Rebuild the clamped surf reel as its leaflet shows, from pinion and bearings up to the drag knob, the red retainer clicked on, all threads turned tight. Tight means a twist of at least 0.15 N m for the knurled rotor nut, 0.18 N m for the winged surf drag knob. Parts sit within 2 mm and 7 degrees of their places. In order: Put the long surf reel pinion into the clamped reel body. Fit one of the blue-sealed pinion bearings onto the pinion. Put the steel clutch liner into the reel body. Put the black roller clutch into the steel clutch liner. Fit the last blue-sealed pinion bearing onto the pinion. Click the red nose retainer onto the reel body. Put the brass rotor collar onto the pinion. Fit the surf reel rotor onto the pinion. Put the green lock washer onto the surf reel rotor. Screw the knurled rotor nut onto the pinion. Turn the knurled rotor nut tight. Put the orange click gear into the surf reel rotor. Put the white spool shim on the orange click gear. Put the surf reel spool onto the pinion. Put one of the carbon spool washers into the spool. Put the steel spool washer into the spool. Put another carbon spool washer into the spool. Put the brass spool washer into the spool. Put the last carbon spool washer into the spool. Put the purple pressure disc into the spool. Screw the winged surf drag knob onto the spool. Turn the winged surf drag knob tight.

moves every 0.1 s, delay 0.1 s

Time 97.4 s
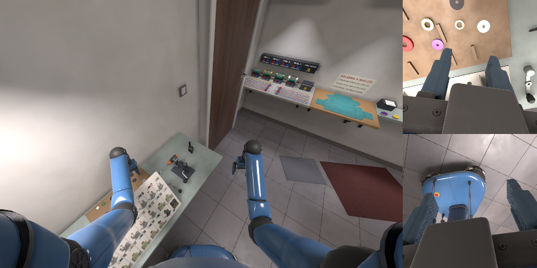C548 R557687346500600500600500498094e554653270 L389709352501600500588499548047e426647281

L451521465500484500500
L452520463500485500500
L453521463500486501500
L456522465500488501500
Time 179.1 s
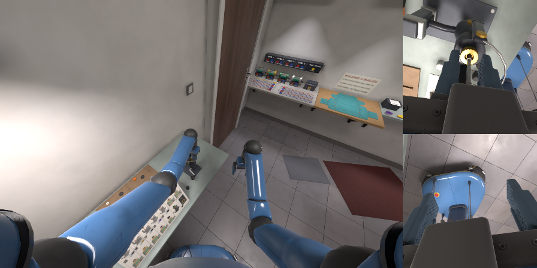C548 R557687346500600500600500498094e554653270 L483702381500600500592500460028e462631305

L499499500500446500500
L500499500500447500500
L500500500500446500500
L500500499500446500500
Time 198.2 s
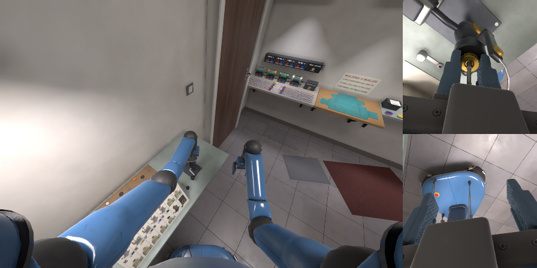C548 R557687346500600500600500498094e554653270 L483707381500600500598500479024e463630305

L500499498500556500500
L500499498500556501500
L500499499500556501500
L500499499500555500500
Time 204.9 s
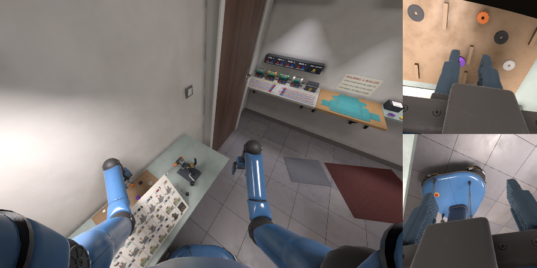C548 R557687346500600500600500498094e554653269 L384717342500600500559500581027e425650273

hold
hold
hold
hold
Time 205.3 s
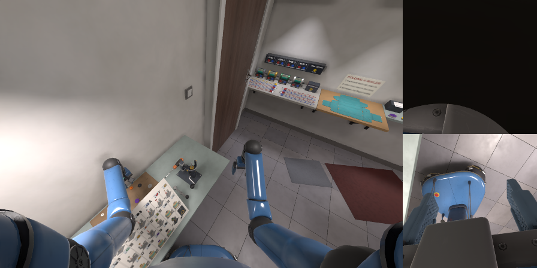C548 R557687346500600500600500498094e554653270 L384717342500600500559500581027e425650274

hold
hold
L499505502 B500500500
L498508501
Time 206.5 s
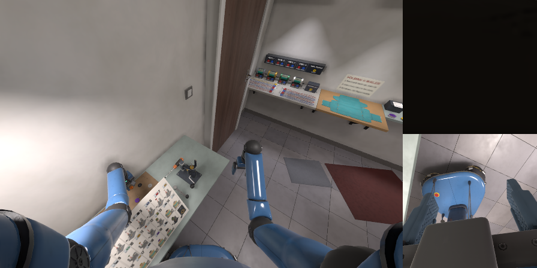C548 R557687346500600500600500498094e554653270 L381732344500600500559500581027e421646280

hold
hold
hold
hold
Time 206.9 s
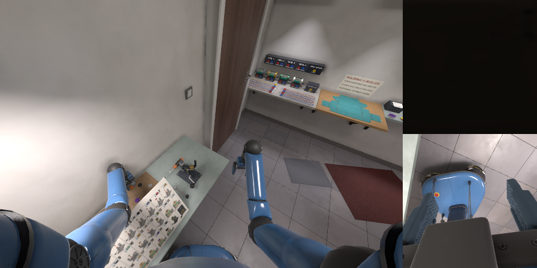C548 R557687346500600500600500498094e554653271 L381732345500600500559500581027e420646281

L500500501
hold
hold
hold
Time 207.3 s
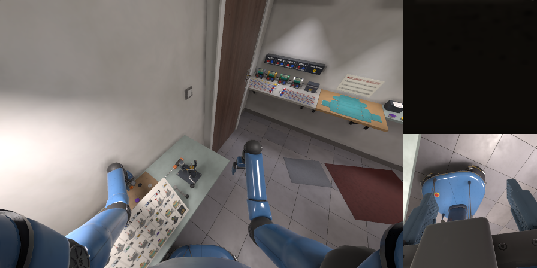C548 R557687346500600500600500498094e554653270 L381732345500600500559500581027e420646281

L500504501
L499508502
L499513502
L499516500
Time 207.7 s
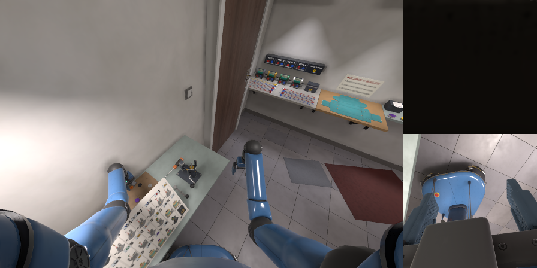C548 R557687346500600500600500498094e554653270 L380735345500600500559500581027e420645283

L499512500
L500507500
L500503500
hold
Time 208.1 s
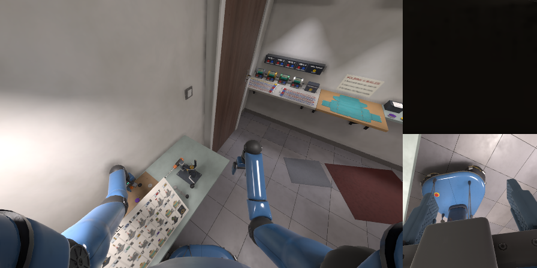C548 R557687346500600500600500498094e554653270 L380740345500600500559500581027e417642286

hold
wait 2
L500500500500500500486
hold
hold
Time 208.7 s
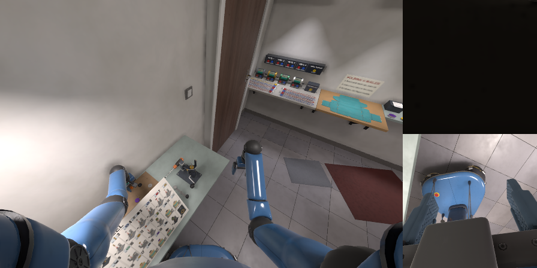C548 R557687346500600500600500498094e554653270 L380740345500600500559500581026e417642286

hold
hold
L500499500500500500492
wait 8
L500499499
hold
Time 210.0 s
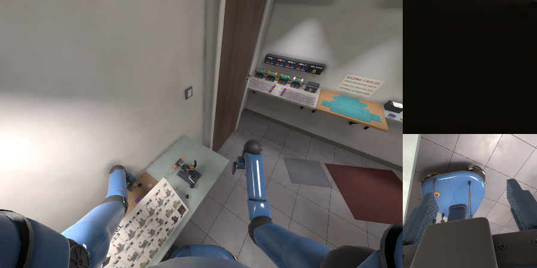C548 R557687346500600500600500498094e554653270 L380740345500600500559500581021e417642286

hold
hold
L501494499
L502487500
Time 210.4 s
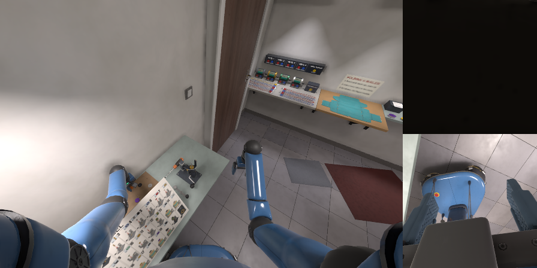C548 R557687346500600500600500498094e554653270 L380739345500600500559500581021e417642286

L507476502500501500500
L514467505500503500500
L529464511500510500500
L544465516500517500500
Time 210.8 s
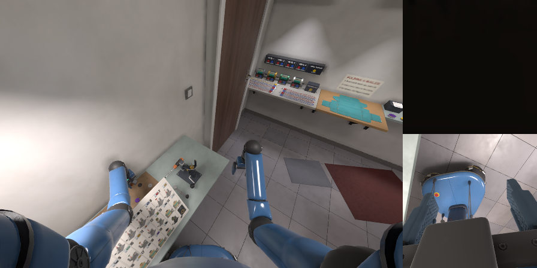C548 R557687346500600500600500498094e554653270 L385728347500600500562500578021e423647280

L553468519500521500500
L556471520499524499500
L557473519499525499500
L558473517500525500500
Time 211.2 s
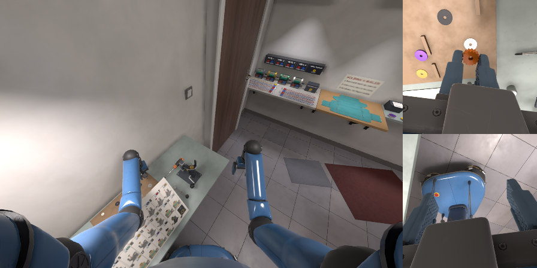C548 R557687346500600500600500498094e554653270 L408714355500600500585500553021e432649279

L558472515500525500500
L558470513500525499500
L559470511500525499500
L559470508500525499500
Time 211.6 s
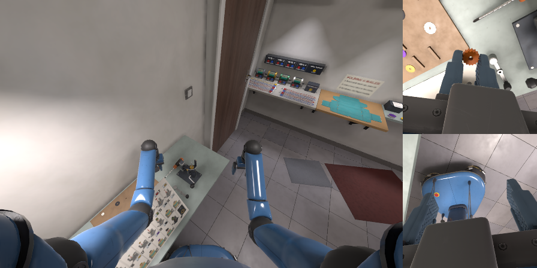C548 R557687346500600500600500498094e554653270 L434701361500600500598500518021e440649281

L558470507500525500500
L558472506499524500500
L559478504499519499500
L558485502500514499500
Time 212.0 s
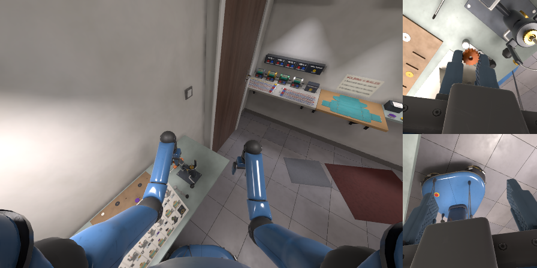C548 R557687346500600500600500498094e554653270 L460688364499600500598501481021e449647286

L550494500500508500500
L539501499
L524505499
L512506500500500499500
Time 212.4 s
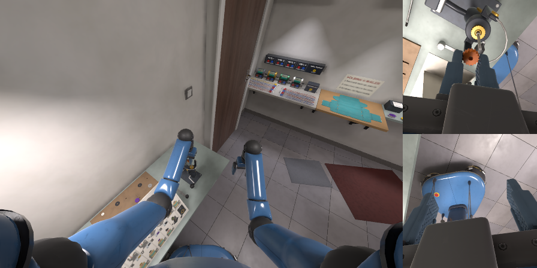C548 R557687346500600500600500498094e554653270 L480687364499600500596501471021e458644289

L504504500
hold
hold
hold
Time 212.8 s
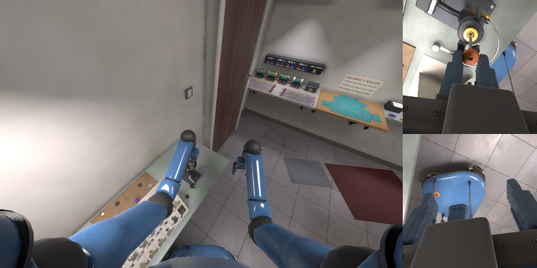C548 R557687346500600500600500498094e554653270 L483688364500600500596500471021e460644289

hold
L500500500
L499502501
L499503501
L500503500
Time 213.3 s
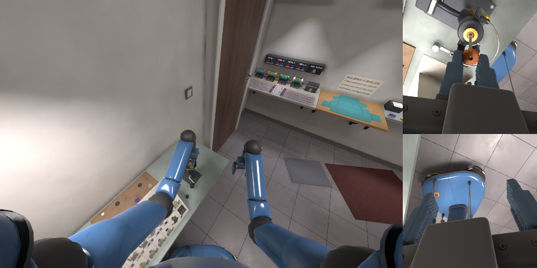C548 R557687346500600500600500498094e554653270 L482689364500600500596500471021e459644289

L500504499
L500504499
hold
L500502499
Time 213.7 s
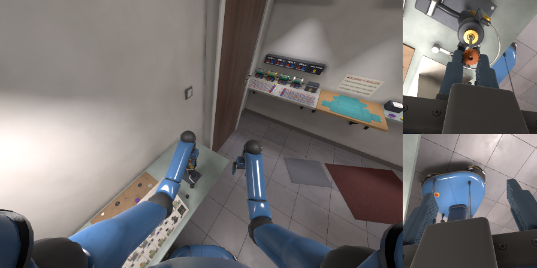C548 R557687346500600500600500498094e554653270 L482690364500600500596500471021e459644289

hold
hold
hold
hold
L500503499
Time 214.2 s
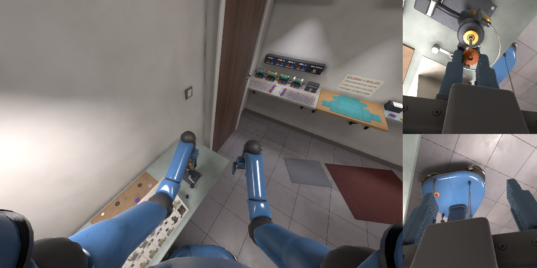C548 R557687346500600500600500498094e554653270 L482690364500600500596500471021e459644289

L500507499
L500513499
L500518499
L500519499
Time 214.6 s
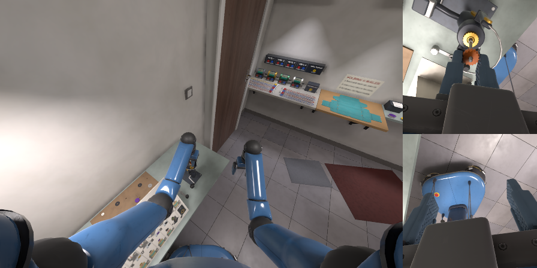C548 R557687346500600500600500498094e554653270 L482694364500600500596500471021e459644288

L500517499
L500512499
L500507499
hold
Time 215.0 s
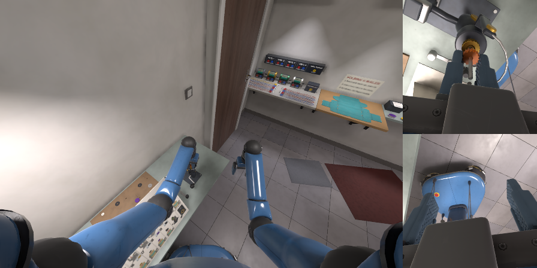C548 R557687346500600500600500498094e554653270 L482701364500600500596500471021e459644288

hold
L500500499
hold
L500500499500500500510
L500500499500500500507
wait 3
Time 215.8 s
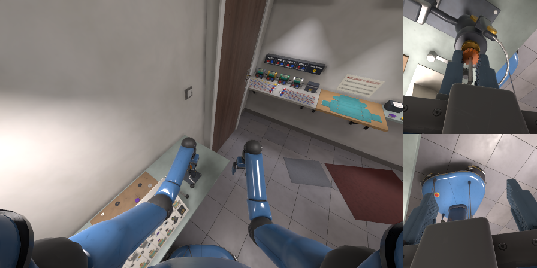C548 R557687346500600500600500498094e554653270 L482702364500600500596500471021e459645288

hold
hold
hold
L501497504500500500496
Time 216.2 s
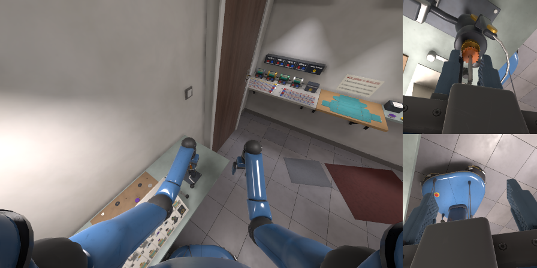C548 R557687346500600500600500498094e554653270 L482702364500600500596500471028e459645288

L502494508
L501491506
L500487501
L500478500
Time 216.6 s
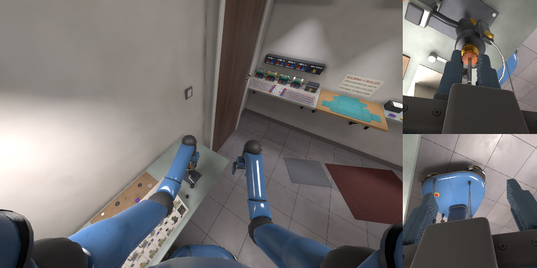C548 R557687346500600500600500498094e554653270 L483699366500600500596500471024e459643290

L500470500
L497471498
L491478496
L478488492500498500500
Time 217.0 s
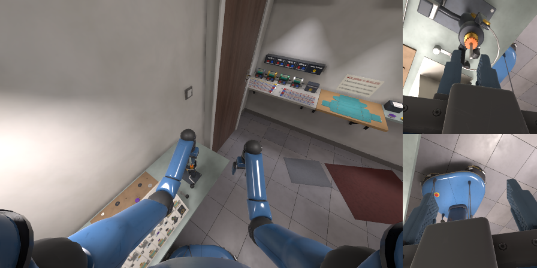C548 R557687346500600500600500498094e554653270 L482687366500600500596500471024e459643291

L465496488500496500500
L453504483499493500500
L446508480500489500500
L444512479500485500500
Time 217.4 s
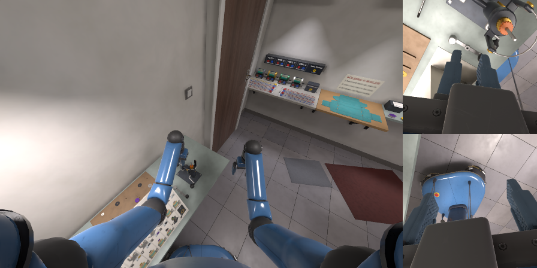C548 R557687346500600500600500498094e554653270 L465687360500600500598500479024e453647285

L444515479500484500500
L444517479500484501500
L444517480499484501500
L445516479500484501500
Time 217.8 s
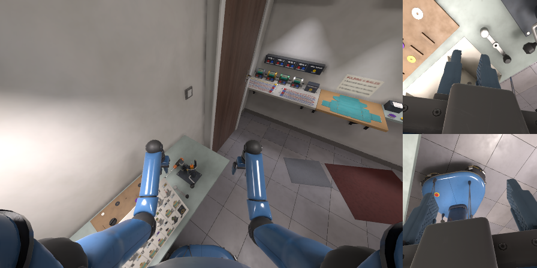C548 R557687346500600500600500498094e554653270 L440693351500600500600500504024e444652274

L445516478500484501500
L445516476500484500500
L446516475500484500500
L446515473500484501500
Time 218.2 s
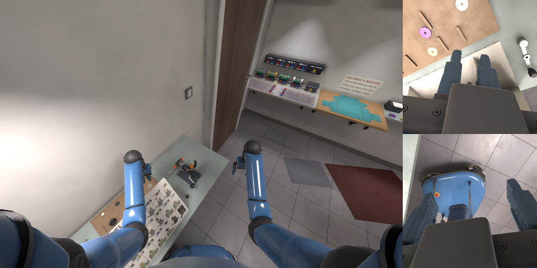C548 R557687346500600500600500498094e554653270 L415701340501600500596499528024e438655266

L447515473500484501500
L448515472500483501500
L448514471499483501500
L448514469499484501500
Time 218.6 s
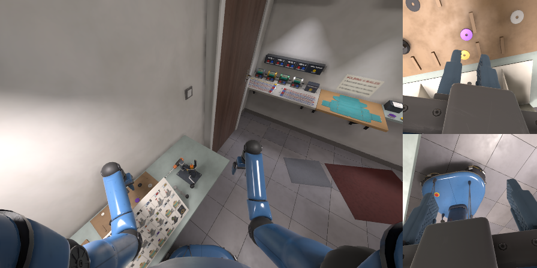C548 R557687346500600500600500498094e554653270 L391707328500600500585500552024e434656261

L448514469500484501500
L448515469500484500500
L449516469500485500500
L452521471500487501500
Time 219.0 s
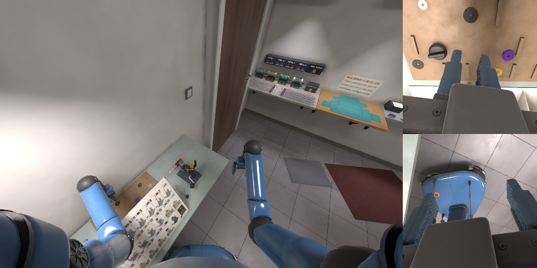C548 R557687346500600500600500498094e554653270 L368714314501600500570499571024e427655259

L458527475500490501500
L470531483500494501500
L483530490499497501500
L492523496
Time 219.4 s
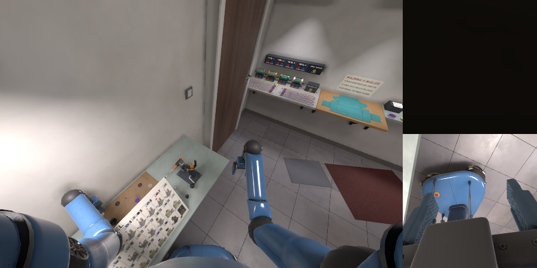C548 R557687346500600500600500498094e554653270 L353727304501600500560499580024e418652260

L497514500500500501500
L500507500
hold
hold
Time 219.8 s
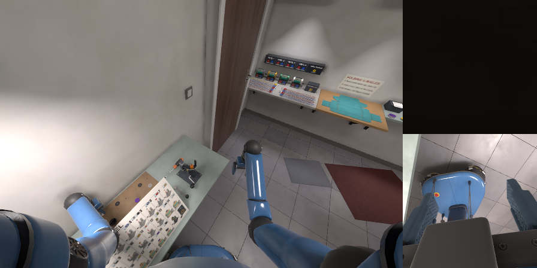C548 R557687346500600500600500498094e554653270 L351733303500600500559500580024e415651261

L499503502
L498508503
L497513503
L498516502
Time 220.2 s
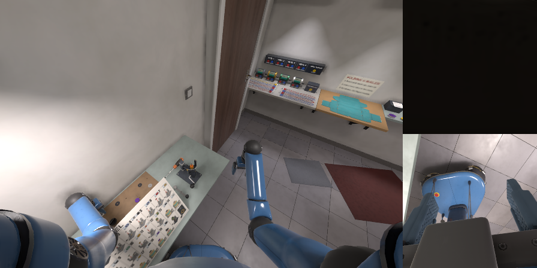C548 R557687346500600500600500498094e554653270 L350735304500600500559500580024e414650262

L499513501
L500508500
hold
L500501500
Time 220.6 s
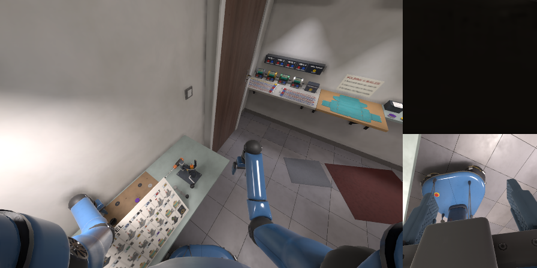C548 R557687346500600500600500498094e554653270 L350740305500600500560500580024e411649264

hold
hold
L500501500500500500486
hold
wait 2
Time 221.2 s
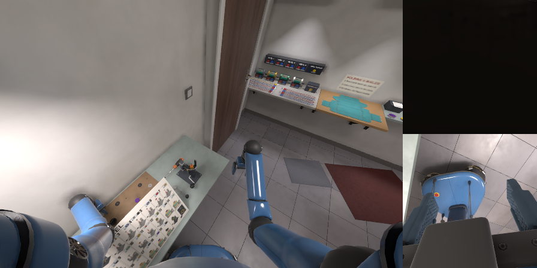C548 R557687346500600500600500498094e554653270 L350740305500600500560500580024e411649265

hold
hold
hold
L500501500500500500495
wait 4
L501495499
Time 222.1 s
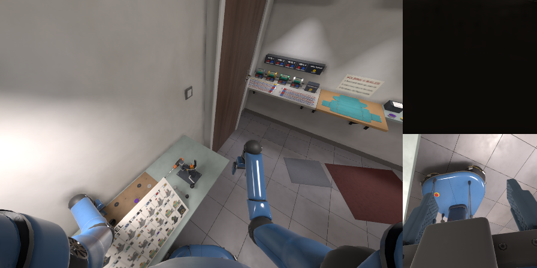C548 R557687346500600500600500498094e554653270 L350740305500600500560500580014e411649265

L502488499
L504476500
L508465502
L515456509
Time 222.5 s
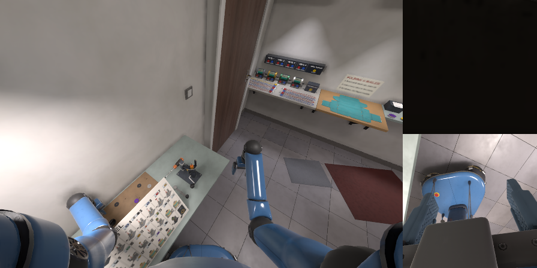C548 R558687346500600500600500498094e554653270 L351734305500600500560500580014e415651262

L522452518
L526456530500503499500
L528462540500508499500
L532467544500512499500
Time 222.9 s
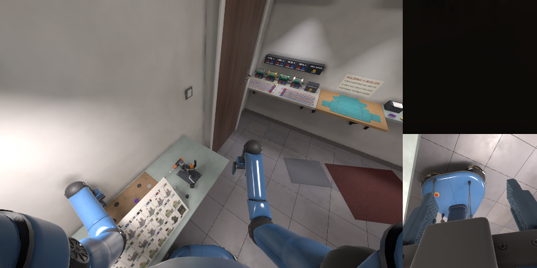C548 R557687346500600500600500498094e554653271 L360715313500600500561500579014e421653262

L537470543500516499500
L539471541500518500500
L541471539500518500500
L545474537500518499500
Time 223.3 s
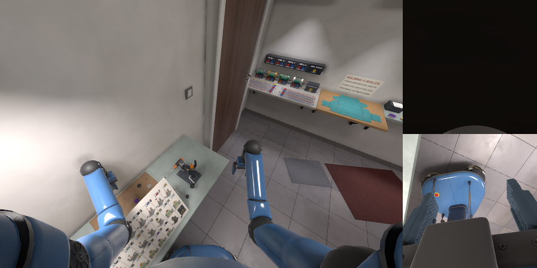C548 R557687346500600500600500498094e554653270 L375701331499600500577501563014e424652268

L548477534500518499500
L551480531500518499500
L554483529501518499500
L556487525501518500500
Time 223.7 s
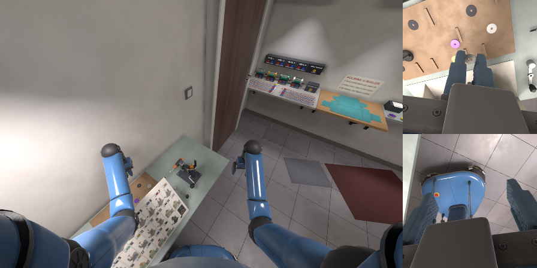C548 R557687346500600500600500498094e554653270 L397690347500600500592500539014e429650276

L558490520500518500500
L560494516500518499500
L562497513500518499500
L562499511500518500500
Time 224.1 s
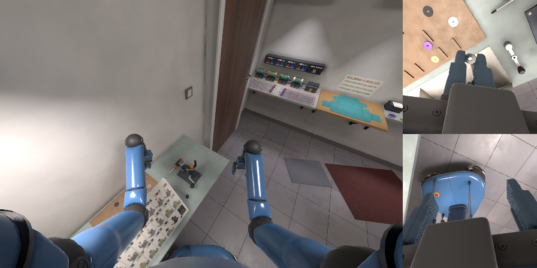C548 R557687346500600500600500498094e554653270 L423686356500600500599500512014e437649281

L562500511500518500500
L562500510500517499500
L562500510500516499500
L560501509500513499500
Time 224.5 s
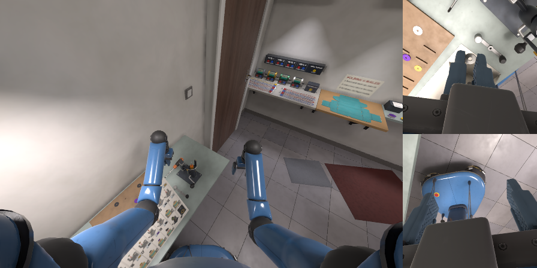C548 R557687346500600500600500498094e554653270 L451686361499600500599500485014e447648284

L557501508500508499500
L549502506501504499500
L538502505
L523504502500500500500
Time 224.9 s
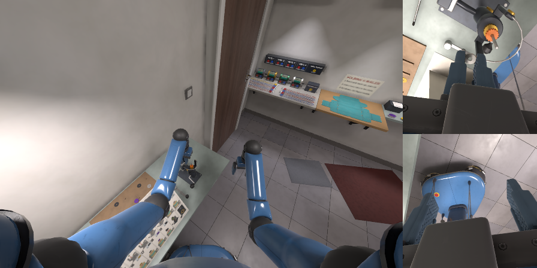C548 R557687346500600500600500498094e554653270 L476686365500600500596500471014e457644289

L511506501
L504504500
hold
hold
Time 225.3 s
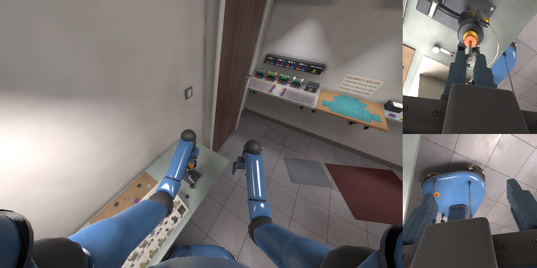C548 R557687346500600500600500498094e554653270 L483688365500600500596500471014e460643290

hold
L499501500
hold
L499502500
L500504500
